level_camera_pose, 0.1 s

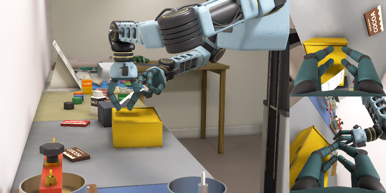R 4 216 1400, -35 17 -92, -36 -93 -4, 0, tips 18 -5 131, 19 8 130, -19 6 131, -19 -7 131. L -64 253 1288, 0 100 0, -100 0 -10, 18, tips 19 17 131, 19 -17 131, -19 -18 131, -19 17 131. Base. Camera 385, 0 17 98, 100 0 0
R501554600465517408464407496000t500500500i500500500m500500500r500500500 L484563572500600500400500490018t500500500i500500500m500500500r500500500 B500500500

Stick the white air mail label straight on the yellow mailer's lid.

R501554597465518408463407496000t500502499i500497498m500496498r500504498
